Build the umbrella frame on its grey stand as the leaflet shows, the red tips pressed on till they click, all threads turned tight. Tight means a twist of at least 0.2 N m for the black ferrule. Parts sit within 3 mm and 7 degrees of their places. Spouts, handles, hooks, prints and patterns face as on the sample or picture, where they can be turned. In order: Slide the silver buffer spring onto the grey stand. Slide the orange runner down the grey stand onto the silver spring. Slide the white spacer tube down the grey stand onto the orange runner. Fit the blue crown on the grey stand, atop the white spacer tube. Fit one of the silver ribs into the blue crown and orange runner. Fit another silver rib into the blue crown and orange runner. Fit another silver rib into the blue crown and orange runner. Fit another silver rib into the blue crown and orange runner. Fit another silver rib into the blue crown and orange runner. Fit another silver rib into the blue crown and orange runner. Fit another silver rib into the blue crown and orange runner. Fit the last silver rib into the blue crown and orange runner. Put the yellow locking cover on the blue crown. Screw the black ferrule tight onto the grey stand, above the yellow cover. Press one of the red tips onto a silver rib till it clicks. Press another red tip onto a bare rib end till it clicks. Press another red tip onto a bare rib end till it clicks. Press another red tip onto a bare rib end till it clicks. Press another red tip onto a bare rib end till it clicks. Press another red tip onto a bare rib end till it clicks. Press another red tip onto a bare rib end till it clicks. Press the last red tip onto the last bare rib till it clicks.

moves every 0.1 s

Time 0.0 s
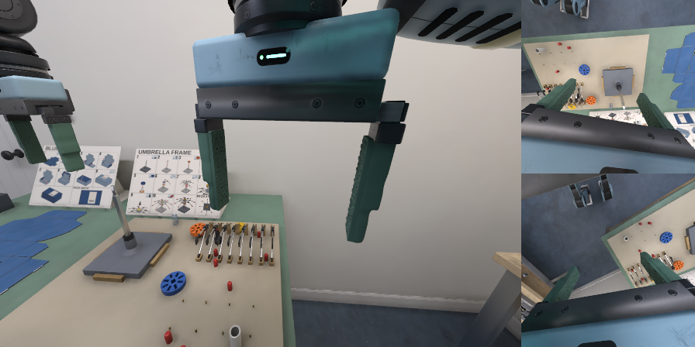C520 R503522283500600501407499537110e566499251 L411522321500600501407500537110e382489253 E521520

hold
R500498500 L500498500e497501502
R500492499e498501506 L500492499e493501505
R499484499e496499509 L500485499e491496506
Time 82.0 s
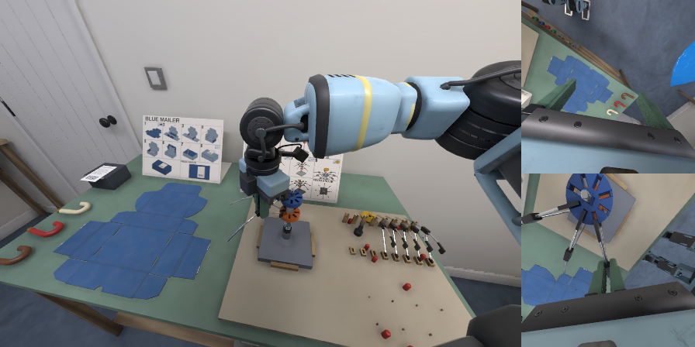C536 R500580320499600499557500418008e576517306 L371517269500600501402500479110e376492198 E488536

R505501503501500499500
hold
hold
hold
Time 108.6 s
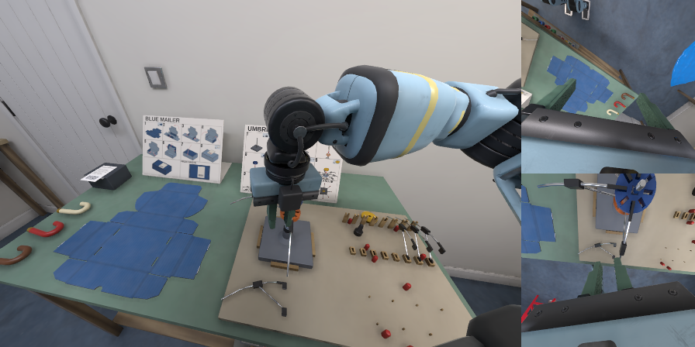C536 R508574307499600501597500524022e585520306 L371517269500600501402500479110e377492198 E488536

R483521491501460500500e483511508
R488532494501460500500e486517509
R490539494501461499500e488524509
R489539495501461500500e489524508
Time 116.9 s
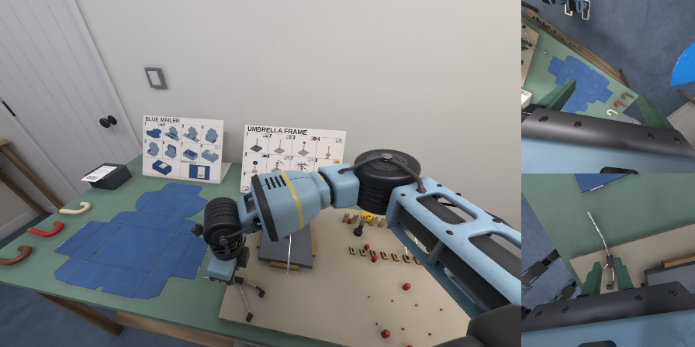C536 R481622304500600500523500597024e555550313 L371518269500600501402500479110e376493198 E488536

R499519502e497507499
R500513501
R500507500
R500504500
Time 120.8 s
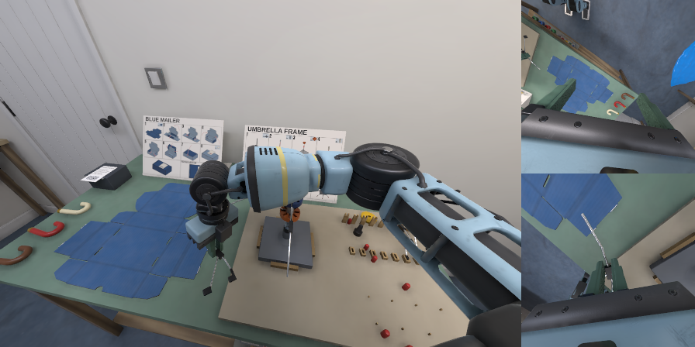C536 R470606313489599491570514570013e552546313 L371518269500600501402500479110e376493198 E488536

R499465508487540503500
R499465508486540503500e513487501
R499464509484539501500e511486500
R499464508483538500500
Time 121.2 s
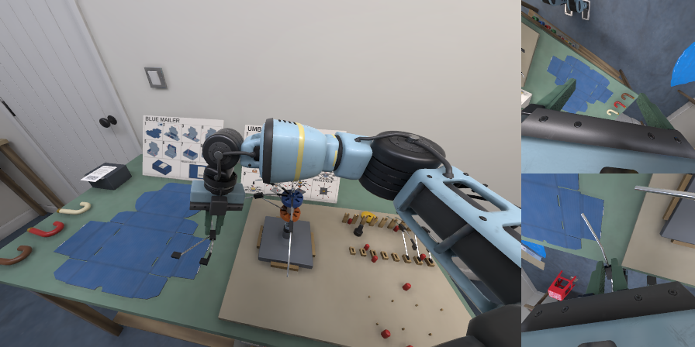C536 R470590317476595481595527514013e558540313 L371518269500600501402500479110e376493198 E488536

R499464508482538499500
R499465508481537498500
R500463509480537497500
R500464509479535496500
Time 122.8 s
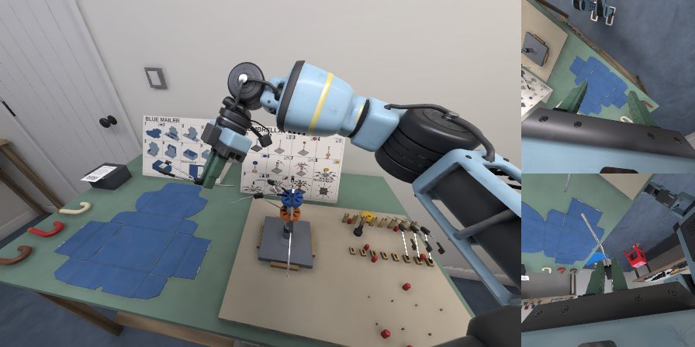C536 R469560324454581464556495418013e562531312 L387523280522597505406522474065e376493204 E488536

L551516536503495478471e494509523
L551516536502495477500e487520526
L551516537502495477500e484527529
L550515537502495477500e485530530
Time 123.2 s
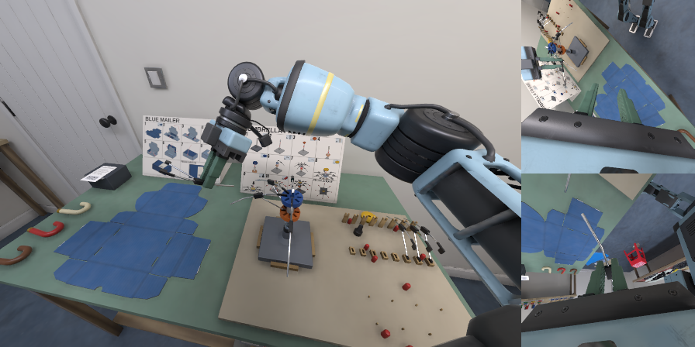C536 R469560324454581464556495418013e562531312 L409530296552585510420552469036e372500216 E488536

L550514536501495477500e487533532
L550514536501495477500e489536534
L549514534501496478500e493536535
L542513528500497482500e497530529
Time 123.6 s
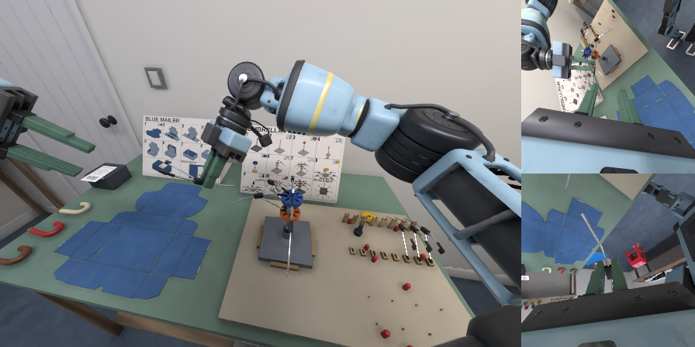C536 R469560324454581464556495418013e562531312 L431536311576563514444575465036e367514231 E488536

L535513521500498488500e499527524
L530514513501499494500e500522519
L526515507501499497500e501514513
L520512504e502506508
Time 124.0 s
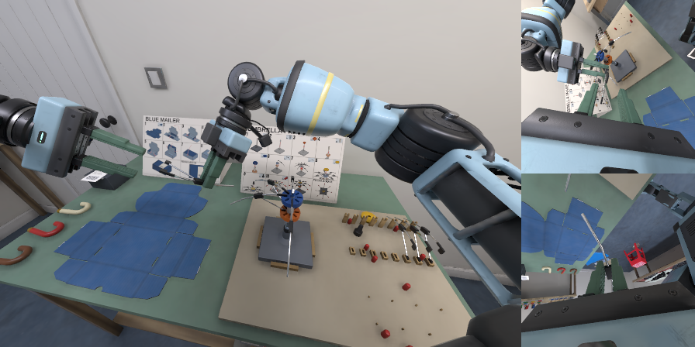C536 R469560324454581464556495418013e562531312 L445542318583554515454581464036e368523240 E488536

L513509502
L507505501
hold
hold
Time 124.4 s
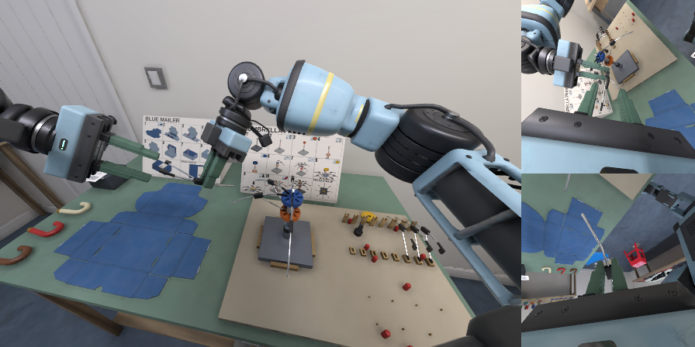C536 R469560324454581464556495418013e562531312 L449544318583554516454581464036e368523241 E488536

hold
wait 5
L506504503
L513508504
L515510504
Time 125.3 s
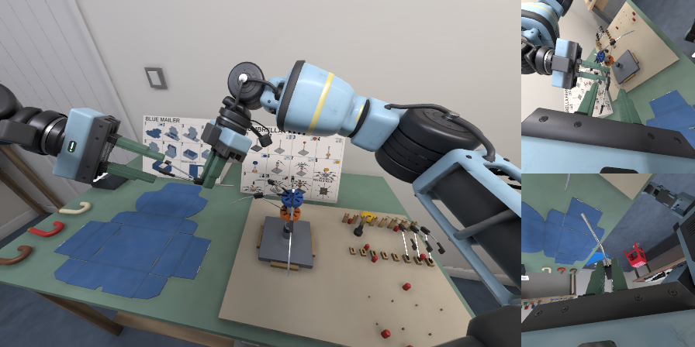C536 R469560324454581464556495418013e562531312 L450545319583554516454581464036e369523243 E488536

L514509503e504505510
L512508502e502508508
R499500500 L509506502e502505506
L505503501e501503503
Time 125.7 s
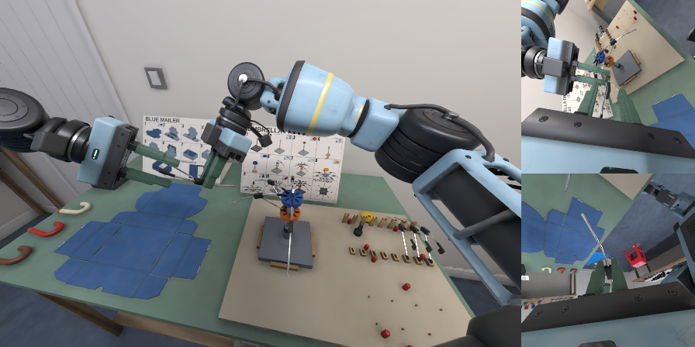C536 R469560324454581464556495418013e562531312 L456549320583554516454581464036e371526246 E488536

hold
hold
L500500500500500500464
hold
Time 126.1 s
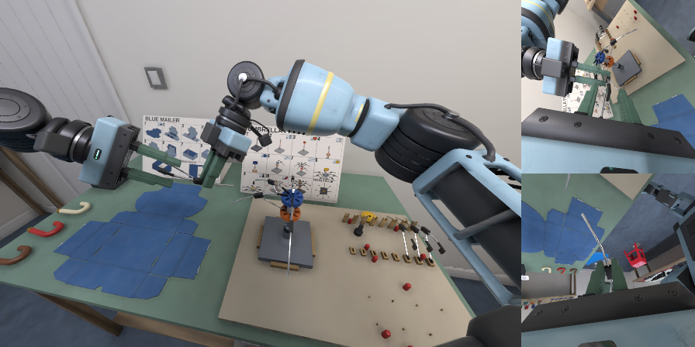C536 R469560324454581464556495418013e562530312 L457549320583554516454581464036e371526246 E488536

hold
hold
hold
hold
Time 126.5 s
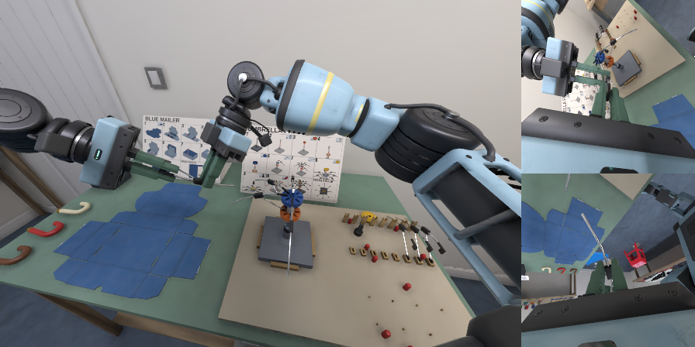C536 R469560324454581464556495418013e562530312 L457550320583554516454581464004e371526246 E488536

hold
hold
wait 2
R500500500500500500517
hold
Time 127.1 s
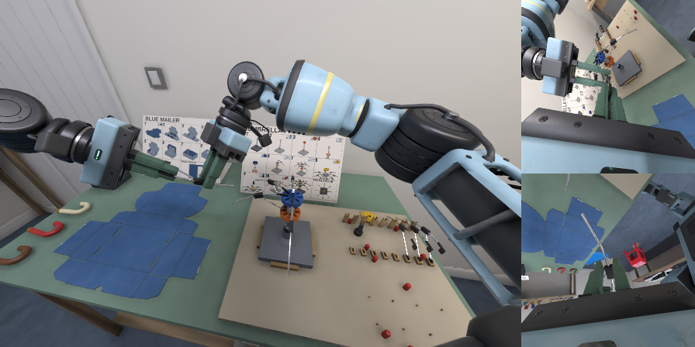C536 R469560324454581464556495418018e562531312 L457550320583553516455581464003e371526246 E488536

hold
hold
hold
hold
R504488503500500500494
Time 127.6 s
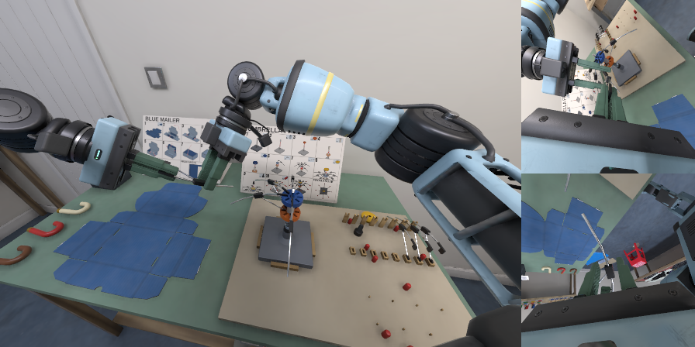C536 R469560324454581464556495418030e562531312 L457550320583554516454581464003e371526246 E488536

R507477506501499500500
R506473505506496498500
R503477503511491495500
R498485499517485492500
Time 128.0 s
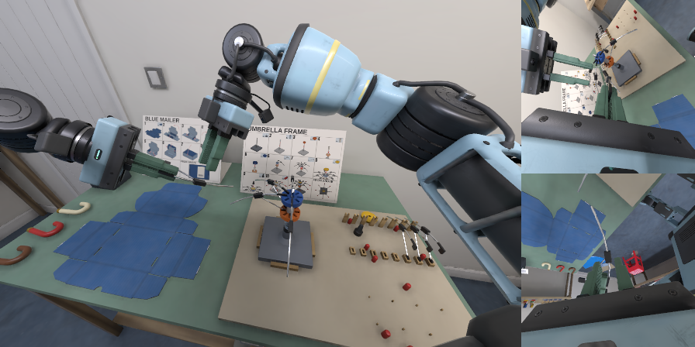C536 R471549326462587470564502423024e559523310 L457549320583554516454581464003e371526246 E488536

R495494496521480489500
R494498494522478487500
R494498495522477486500
R495499494522476487500
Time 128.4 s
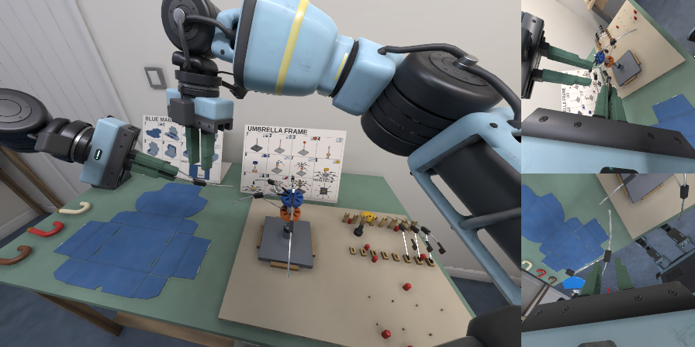C536 R469547324487599492587508452024e547514305 L457550320583554516454581464003e371526246 E488536

R496500493523477488500
R497501493523477488500
R497502492523477488500e491481487
R497502492522477487500
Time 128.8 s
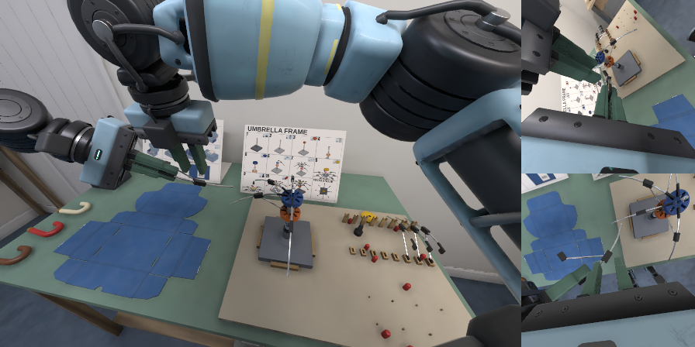C536 R467548320503597526599500487024e542506299 L457550320583554516454581464003e371526246 E488536

R498502493522477486500
R500504493522477487500
R501505493521477489500
R502505494521477489500
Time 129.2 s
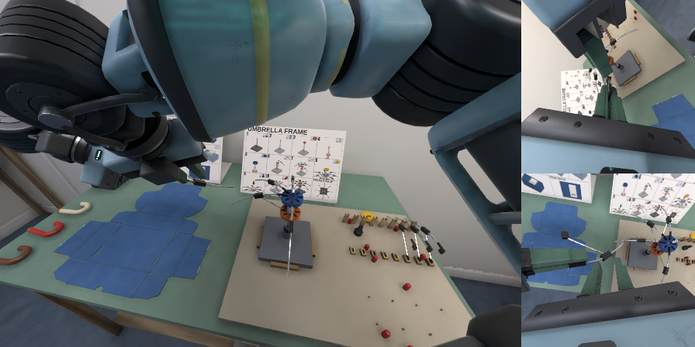C536 R467549317506581558596480519024e540500295 L457550320583554516454581464003e371526246 E488536

R502505495522478488500
R502505495521479488500
R502505496520480488500
R503506498519479488500e503496498
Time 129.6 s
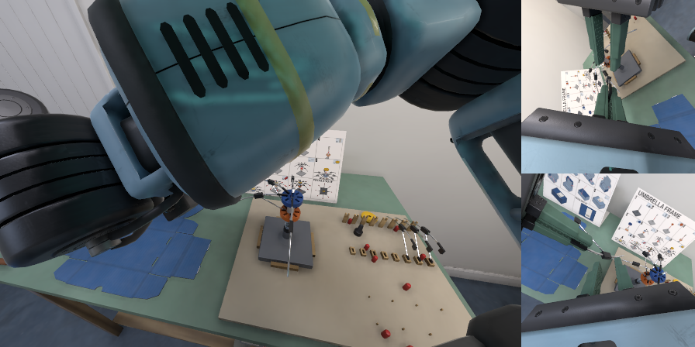C536 R468552315496558581580453537024e540495291 L457550320583554516454581464003e371526246 E488536

R503507500518478490500e508503505
R503507503518479491500e509502505
R504506503518481490500
R503505502518483490500e503498500
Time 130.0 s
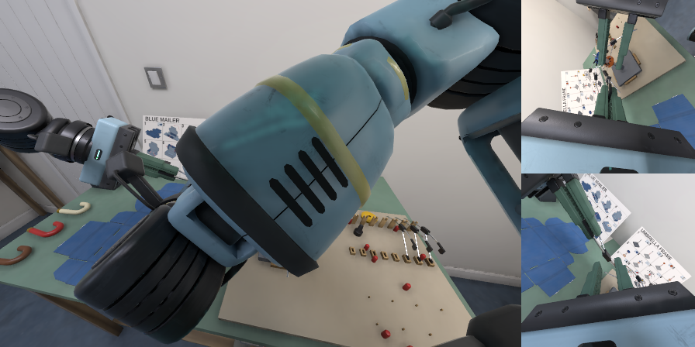C536 R469554316477536590558431543024e542495292 L457550320583554516454581464003e371526246 E488536

R503505501517486491500e501507506
R502503501513491494500e500507506 L500500500
R502502501509495496500
hold
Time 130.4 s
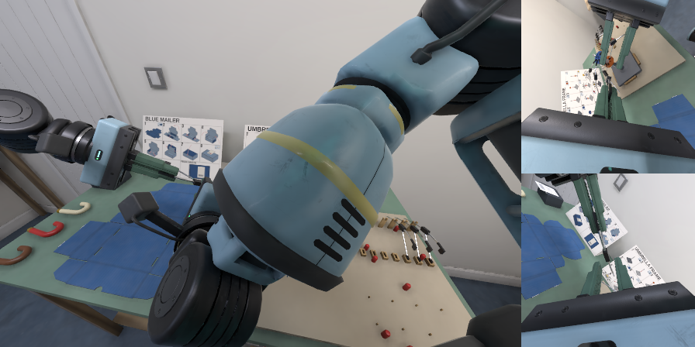C536 R470556316468523592546419536024e542497293 L457550320583554516454581464003e371526246 E488536

R500500500501499499500
hold
hold
hold
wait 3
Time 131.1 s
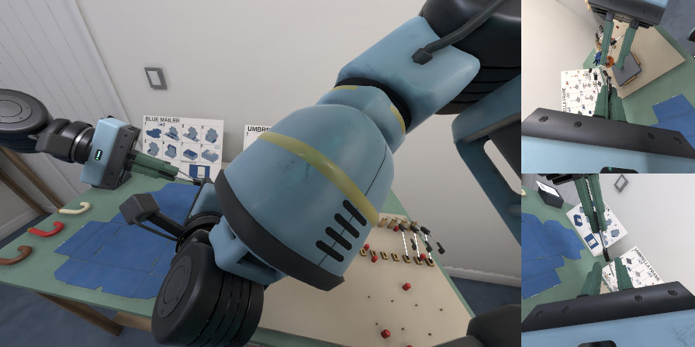C536 R470556316468523592545419536024e542497293 L457550320583554516454581464003e371526246 E488536

hold
R494501506
R489502512501500501500
R490504516
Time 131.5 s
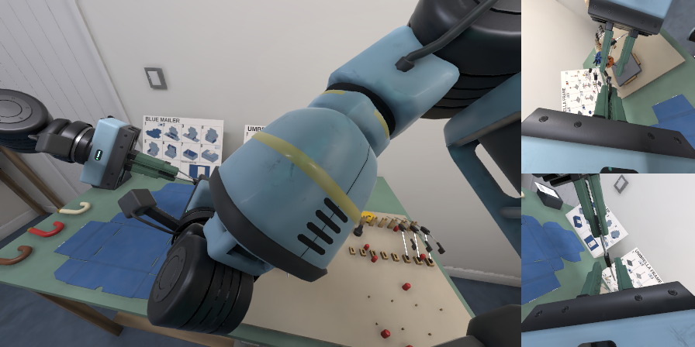C536 R467556320468522592546419535024e541498294 L457550320583554516454581464003e371526246 E488536

R492504516
R495502513
R497501508
R498501505
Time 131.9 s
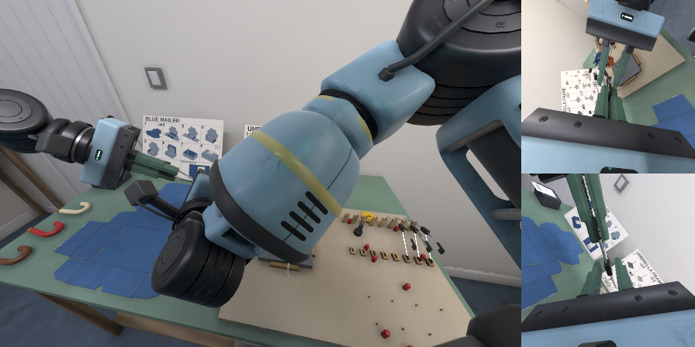C536 R465557324468521592546419535024e541500296 L457550320583554516454581464003e371526246 E488536

R498501504
hold
hold
hold
R500500500500500500476
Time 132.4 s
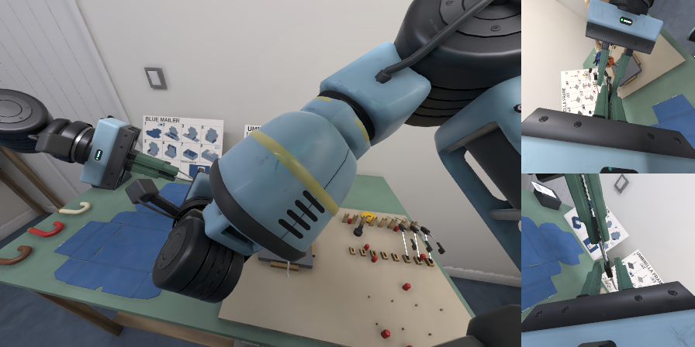C536 R465558326467521592546419535024e541501296 L457550320583554516454581464003e371526246 E488536

hold
hold
hold
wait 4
L500500500500500500533
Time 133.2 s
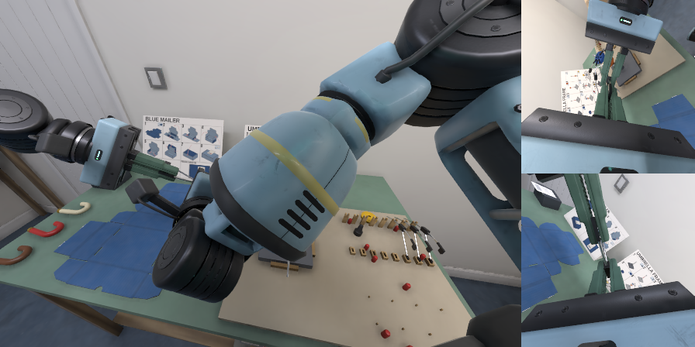C536 R465558326467521592546419535008e541501296 L457550320583554516454581464003e371526246 E488536

hold
hold
hold
hold
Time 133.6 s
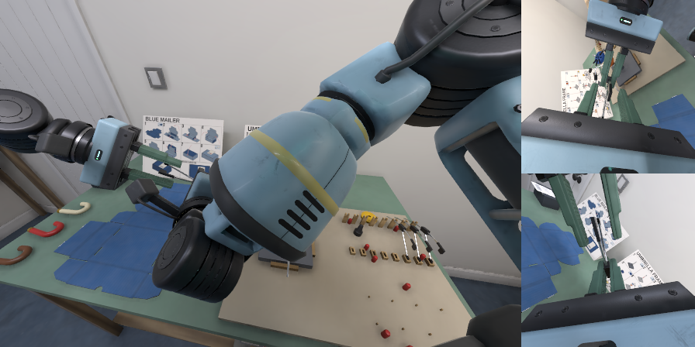C536 R465558326467521592546419535008e541501296 L457550320583554516454581464036e371526246 E488536

hold
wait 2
L494495499
L487491497
L484490497
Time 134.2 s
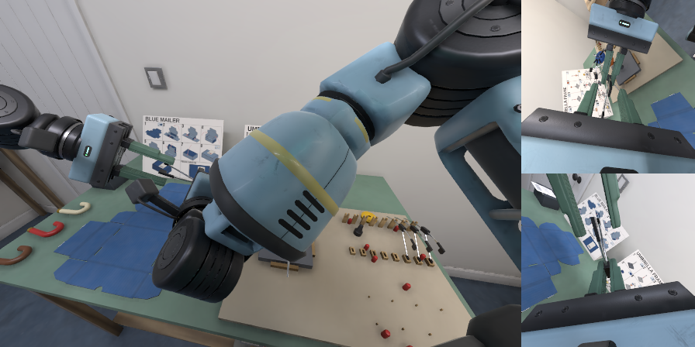C536 R465558326467521592546419535008e541501296 L453547319583554516454581464036e370526245 E488536

L484491497
L488492498
L491493498
L491493498
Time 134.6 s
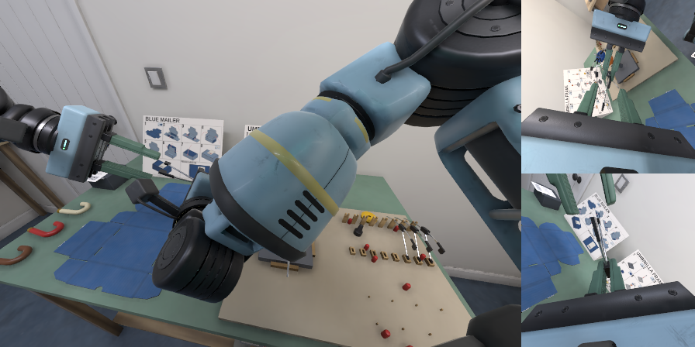C536 R465558326467521592546419535008e541501296 L448544318583554516454581464036e368525242 E488536

L488492498
L482489497
L477486495500500501500
L472486489500501505500
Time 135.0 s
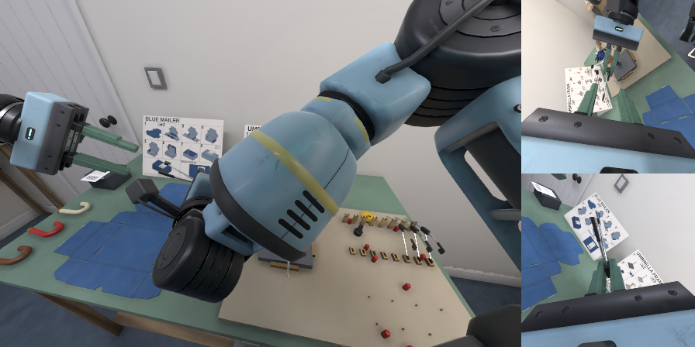C536 R465558326467521592546419535008e541501296 L439539316582555516453580464036e367524238 E488536

L468486483500502509500
L461487475500502515500e495491481
L455487468500503520500e495491479
L451486465499504522500
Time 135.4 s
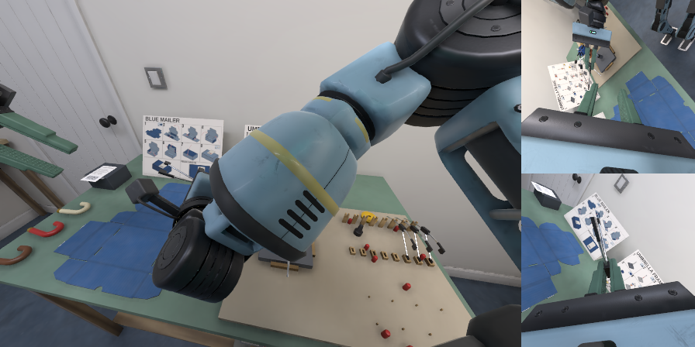C536 R465558326467521592546419535008e541501296 L424534307570570514437569466036e364521230 E488536

L450485464499505522500
L450485464499505522500
L450485464498505523500
L449485464497505523500
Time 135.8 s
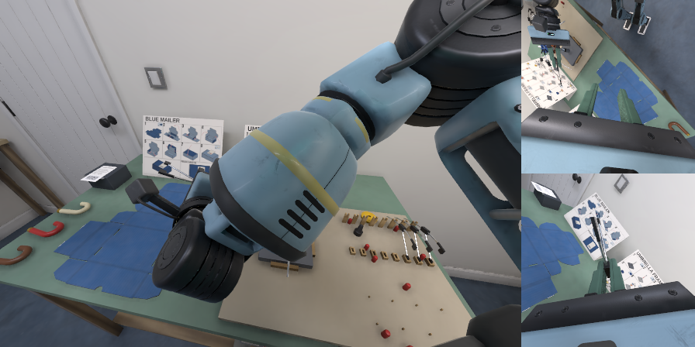C536 R465558326467521592546419535008e541501296 L399526289539592508413540471036e364516221 E488536

L451485465497505522500
L459487472498505518500e504485481
L469490479498504514500e508477477
L473491481498503512500e511474476
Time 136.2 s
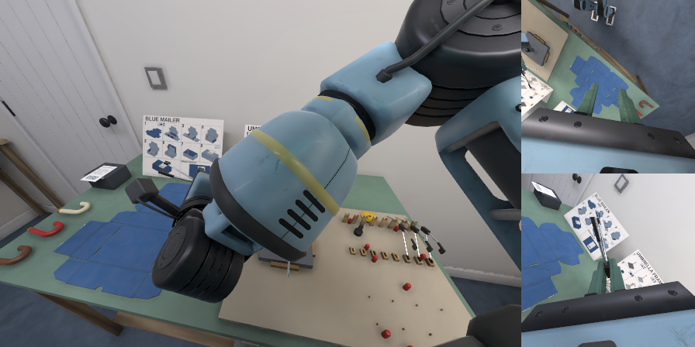C536 R465558325467521592546419535008e541501296 L384522278518598505405519475036e365510212 E488536

L473491481498503512540e512475476
L472490480498503512540e512478477
L475491481498503511540e511482481
R500501500 L485496489499502506540e506491490
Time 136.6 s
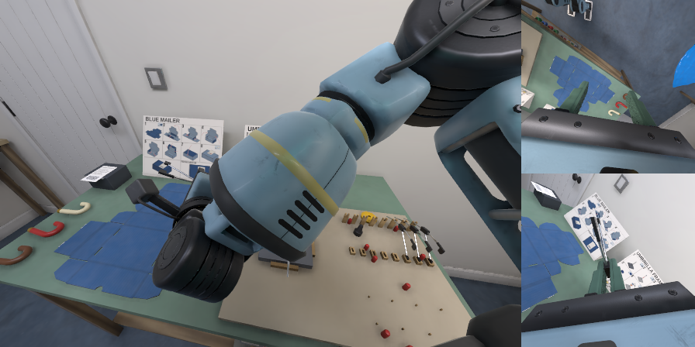C536 R465558326467521592546419535008e541501296 L371518269500600501402501479076e370500202 E488536

L496499498499500502540
L500500501500500501527
L500500501500500500500
L500500500
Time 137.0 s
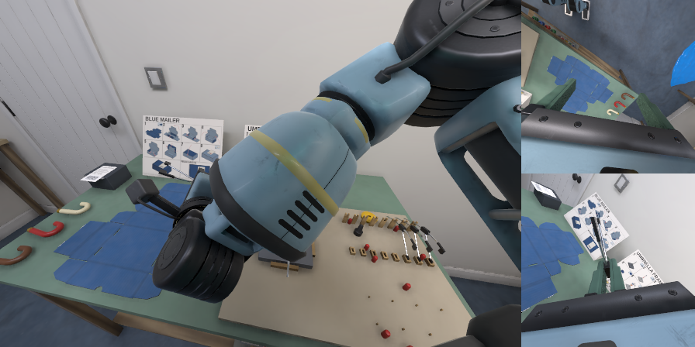C536 R465558326467521592546419535008e541501296 L371517269500600501402500479110e370500201 E488536

hold
hold
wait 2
R505502498490504508500
R510503496480507516500e522506510
